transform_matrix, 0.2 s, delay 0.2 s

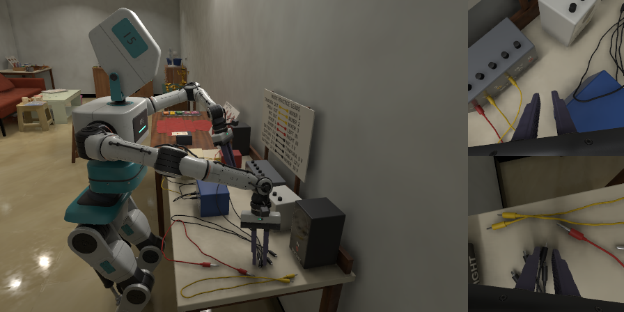R 618 -381 17, 2 -26 -96, -99 13 -5, 23. L 526 74 166, 32 -13 -94, -38 -93 0, 23. Base. Camera 487 -1160 696, 4 93 -36, 100 -2 4
right matrix: -0.137 -0.990 0.019 0.618 -0.956 0.127 -0.264 -0.381 0.259 -0.054 -0.964 0.017; gripper: 0.023
left matrix: 0.870 -0.379 0.317 0.526 -0.355 -0.925 -0.133 0.074 0.344 0.003 -0.939 0.166; gripper: 0.023
base: 0.000 0.000 0.000

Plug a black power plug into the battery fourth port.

right matrix: -0.136 -0.990 0.019 0.623 -0.956 0.127 -0.264 -0.382 0.259 -0.054 -0.964 0.017; gripper: 0.003
left matrix: 0.870 -0.379 0.317 0.526 -0.355 -0.925 -0.133 0.074 0.343 0.003 -0.939 0.166
